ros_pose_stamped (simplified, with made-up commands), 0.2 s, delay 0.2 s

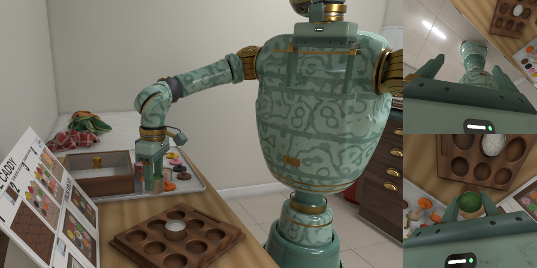R 530 -188 942, 0 -1 -100, 87 49 0, 49. L 357 151 1222, 0 -1 -100, 0 -100 1, 110. Base. Camera 988 446 1296, -68 -68 -27, -71 70 2
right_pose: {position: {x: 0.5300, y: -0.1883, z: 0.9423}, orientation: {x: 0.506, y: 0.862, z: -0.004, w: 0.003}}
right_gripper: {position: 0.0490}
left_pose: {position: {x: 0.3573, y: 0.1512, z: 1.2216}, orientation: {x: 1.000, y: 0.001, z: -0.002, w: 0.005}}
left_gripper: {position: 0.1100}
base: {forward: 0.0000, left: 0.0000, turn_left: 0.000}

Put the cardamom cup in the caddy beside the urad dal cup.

right_pose: {position: {x: 0.5545, y: -0.1449, z: 0.8968}, orientation: {x: 0.471, y: 0.882, z: 0.001, w: 0.004}}
right_gripper: {position: 0.0392}
left_pose: {position: {x: 0.3573, y: 0.1511, z: 1.2216}, orientation: {x: 1.000, y: 0.001, z: -0.003, w: 0.005}}
